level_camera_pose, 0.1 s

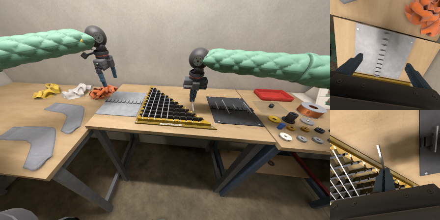R 150 336 509, 1 100 0, 99 -1 -11, 3. L -318 268 607, 0 100 0, 10 0 99, 110. Base. Head 6 39. Camera 415, 0 63 78, 100 0 0
R538584377501600500599499489003 L421567402500600500510500599110 B500500500 E500500

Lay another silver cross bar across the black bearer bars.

R524584376500600500599500489000
